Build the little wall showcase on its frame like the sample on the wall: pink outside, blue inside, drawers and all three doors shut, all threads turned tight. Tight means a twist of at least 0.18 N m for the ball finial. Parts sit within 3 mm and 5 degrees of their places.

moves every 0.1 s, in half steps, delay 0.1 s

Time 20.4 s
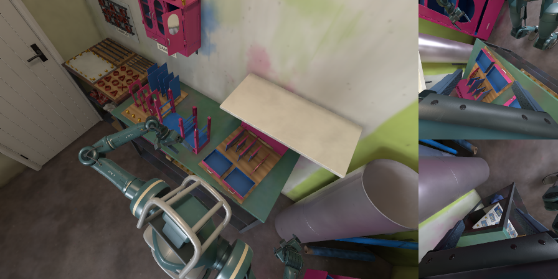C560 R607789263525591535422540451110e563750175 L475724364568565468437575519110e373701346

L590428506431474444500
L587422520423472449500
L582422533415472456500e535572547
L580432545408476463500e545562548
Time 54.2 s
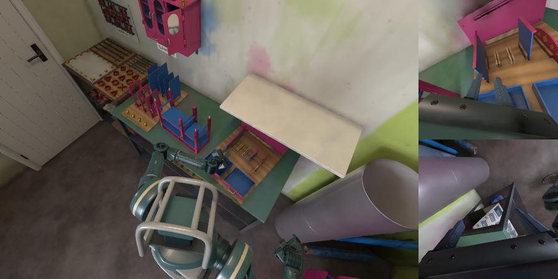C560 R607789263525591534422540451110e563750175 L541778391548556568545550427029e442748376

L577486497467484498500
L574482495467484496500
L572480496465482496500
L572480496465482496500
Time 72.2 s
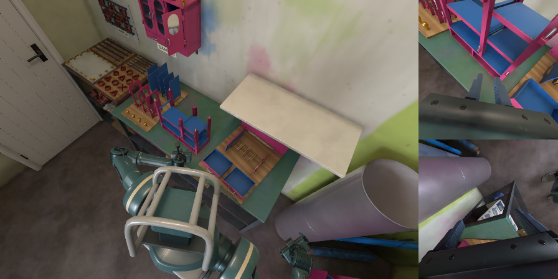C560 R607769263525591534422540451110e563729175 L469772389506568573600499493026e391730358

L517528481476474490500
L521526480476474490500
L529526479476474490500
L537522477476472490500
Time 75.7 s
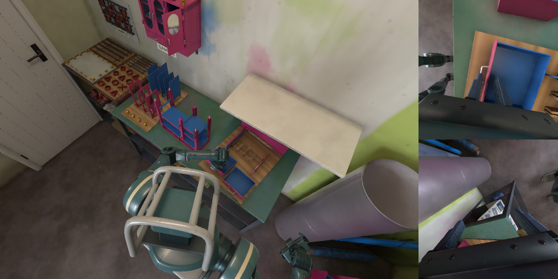C560 R607769263525591534422540451110e563729175 L517795374486598515572500569026e450743366

L496522503
hold
hold
L500500500500500500474
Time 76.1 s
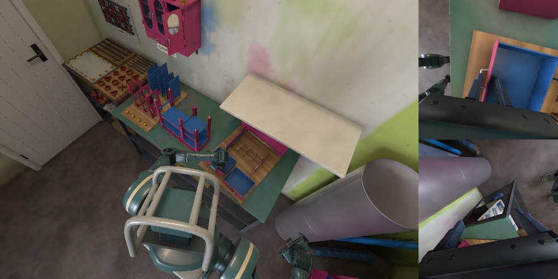C560 R607769263525591535422540451110e563729175 L517799374485598515572500569026e449744365

hold
hold
hold
hold
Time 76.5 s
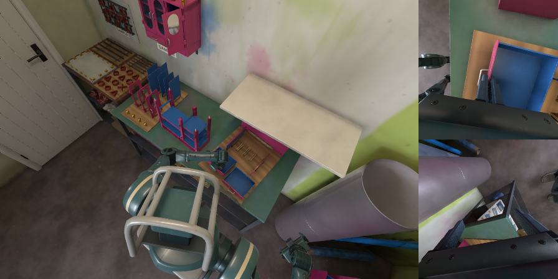C560 R607769263525591535422540451110e563729175 L517799374485598515572500569004e449744365

hold
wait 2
L498476498
L489456494
L456458479498498498500
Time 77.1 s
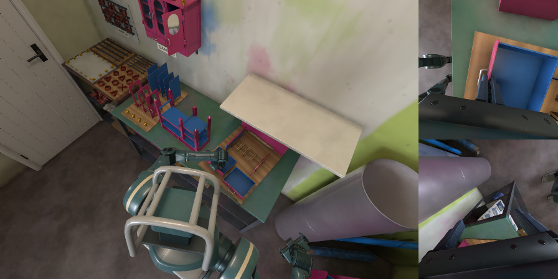C560 R607769263525591534422540451110e563729175 L516795374485598515572501569004e448743366

L420476461494496499500e421494514
L400486452492496501500e405486514
L396488451492496501500e405474514
L396490451490496502500e402466511
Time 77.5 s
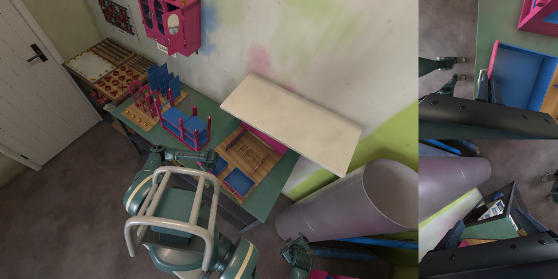C560 R607769263525591535422540451110e563729175 L496791364485598510570504571004e430740369

L397490455490494502500e403468501
L393492466492494501500
L389494483494492501500
L390498511498492502500
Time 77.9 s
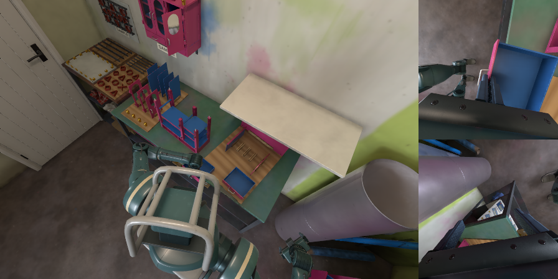C560 R607769263525591535422540451110e563729175 L473790357484599503567509574004e408732367

L397502536503490504500
L409504560505488503500
L420506577507488503500
L426508586509490503500
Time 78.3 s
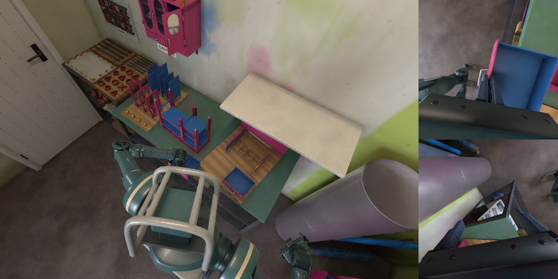C560 R607769263525591535422540451110e563729175 L453791369481598503561509579004e390719363

L428510588509490503500
L428508588509492503500
L426508586509494503500
L423508580508498499500
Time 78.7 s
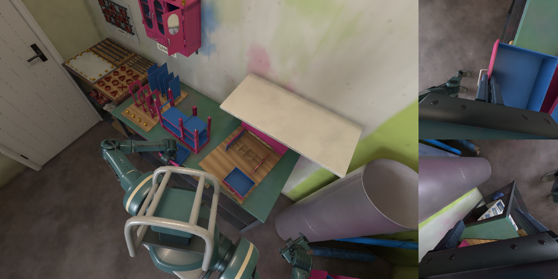C560 R607769263525591535422540451110e563729175 L439793386479598507556506582004e385713360

L418508575508502499500
L413508572506504497500
L417508569503506495500
L425510572504506497500
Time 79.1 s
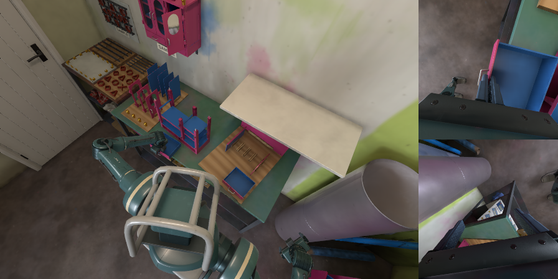C560 R607769263525591535422540451110e563729175 L421795402481598510558502582004e380705357

L447512568504506497500
L483512556504504497500
L511510539
L518506521
